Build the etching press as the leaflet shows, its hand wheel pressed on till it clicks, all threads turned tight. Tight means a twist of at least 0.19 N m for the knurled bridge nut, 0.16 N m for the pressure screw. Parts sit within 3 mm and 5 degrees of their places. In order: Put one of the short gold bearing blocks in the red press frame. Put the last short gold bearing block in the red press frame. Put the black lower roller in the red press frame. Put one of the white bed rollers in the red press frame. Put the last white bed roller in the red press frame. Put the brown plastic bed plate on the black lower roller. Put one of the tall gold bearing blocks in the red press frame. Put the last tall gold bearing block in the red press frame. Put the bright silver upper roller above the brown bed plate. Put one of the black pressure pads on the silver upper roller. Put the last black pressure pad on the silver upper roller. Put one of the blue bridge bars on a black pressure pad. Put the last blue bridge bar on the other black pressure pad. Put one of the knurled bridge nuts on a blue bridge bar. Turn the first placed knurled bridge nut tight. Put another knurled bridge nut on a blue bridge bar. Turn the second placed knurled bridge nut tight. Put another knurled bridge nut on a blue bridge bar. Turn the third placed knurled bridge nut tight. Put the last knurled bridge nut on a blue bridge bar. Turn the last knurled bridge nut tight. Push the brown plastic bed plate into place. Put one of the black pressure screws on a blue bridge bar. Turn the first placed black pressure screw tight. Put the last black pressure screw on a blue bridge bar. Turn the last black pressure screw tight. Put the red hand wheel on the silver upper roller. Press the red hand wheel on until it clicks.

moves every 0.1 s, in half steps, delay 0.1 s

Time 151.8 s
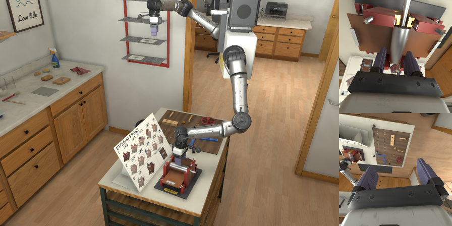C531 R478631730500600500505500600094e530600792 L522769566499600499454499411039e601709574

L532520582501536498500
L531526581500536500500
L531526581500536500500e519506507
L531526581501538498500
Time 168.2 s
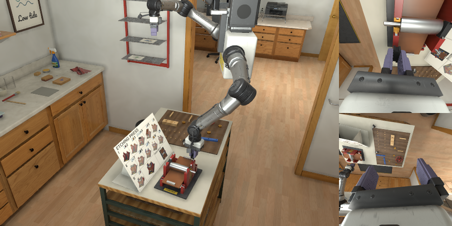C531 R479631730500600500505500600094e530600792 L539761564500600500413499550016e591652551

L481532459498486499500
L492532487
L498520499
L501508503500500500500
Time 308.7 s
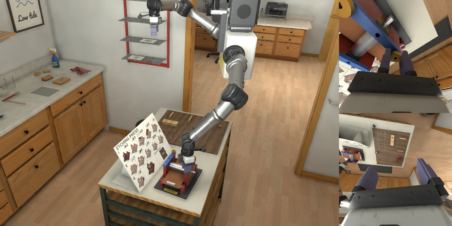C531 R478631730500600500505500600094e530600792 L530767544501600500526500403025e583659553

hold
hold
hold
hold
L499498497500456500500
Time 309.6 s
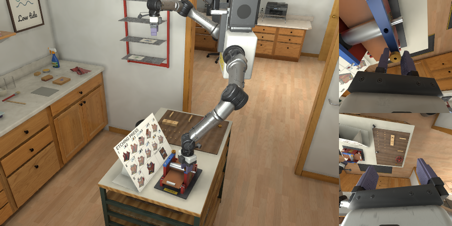C531 R479631730500600500505500600094e530600792 L530767544501600500568500426031e583659553

L500500500500392500500
L500500500500392500500
L500500500500394500500
L500500500500394500500
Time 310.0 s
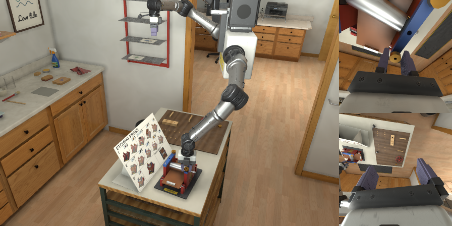C531 R478631730500600500505500600094e530600792 L530767544500600500600500497031e583660553

L500500500500394500500e494496500
L500500500500394500500
L498498499500392500500
L502500501501392498500
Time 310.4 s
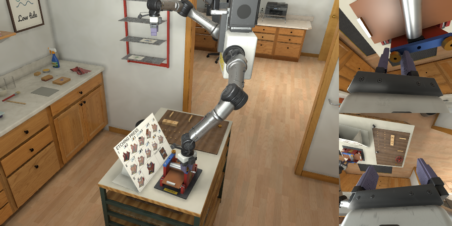C531 R478631730500600500505500600094e530600792 L529767544500600500573500568031e582659553

L502500501500394500500
L500500500500394500500
L500500500500394500500
L500500500500394500500
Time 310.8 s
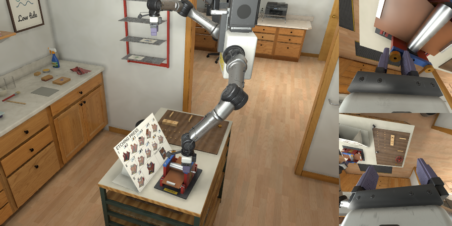C531 R479631730500600500505500600094e530600792 L530767544501600500503500600031e583659553

L500500500500392500500
L500500500500392500500
L499500502500394500500
L499500502500394500500
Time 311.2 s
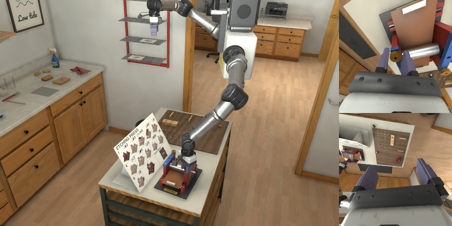C531 R479631730500600500505500600094e530600792 L530767544501600500432501573031e583659553

L500500500500392500500
L501500498500392500500e494496500
L500500500500394500500
L497498501499394502500
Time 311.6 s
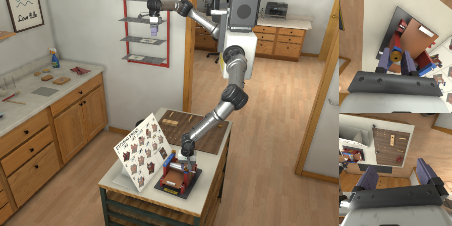C531 R479631730500600500505500600094e530600792 L530767544501600500400501503031e582659553

L502502501500394500500
L501500498500392500500
L500500500500400500500
L500500500500438500500
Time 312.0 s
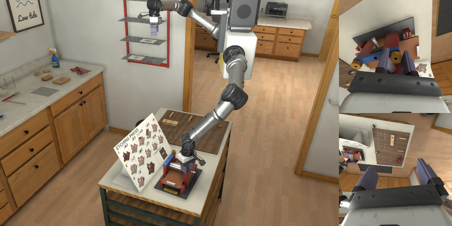C531 R478631730500600500505500600094e530600792 L530767544501600500427500432031e582659553

L500500500500476500500
hold
L500500500500500500469
hold
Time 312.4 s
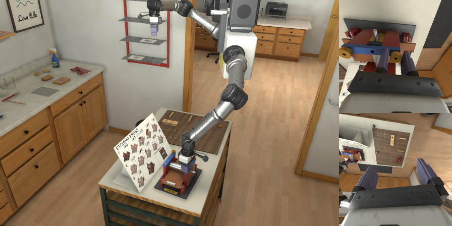C531 R479631730500600500505500600094e530600792 L530767544501600500449500414031e582659553

hold
hold
L499500502500508500500
L499500502500544500500
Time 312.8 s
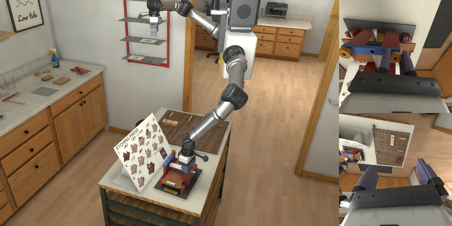C531 R478631730500600500505500600094e530600792 L530767544501600500449500414025e582659553

L499500502500584500500
L501500503500604500500
L501500503500606500500
L501500503500608500500
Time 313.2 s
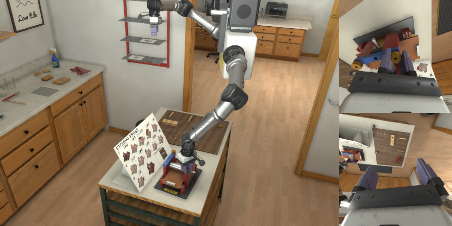C531 R478631730500600500505500600094e530600792 L530767544500600500414500449025e583659553

L501500503500608500500
L501500503500606500500
L501500503500606500500e494496500
L501500503501608498500
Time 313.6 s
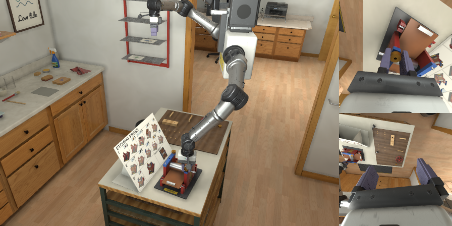C531 R478631730500600500505500600094e530600792 L530767544500600500403500525025e583660553

L501500503501608498500
L501500503500608500500
L502500501500608500500
L501500503501606498500
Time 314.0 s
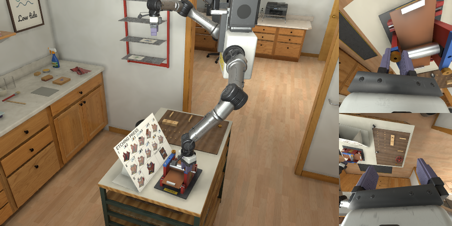C531 R478631730500600500505500600094e530600792 L530767544500600500450500586025e582659553

L501500503501606498500
L501500503500606500500
L502500501500608500500
L502500501500608500500
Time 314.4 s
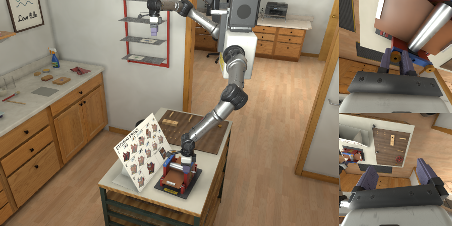C531 R478631730500600500505500600094e530600792 L530767544500600500525500597025e583659553

L501500503500608500500
L501500503498606499500
L499502502498606499500
L499502502500608500500
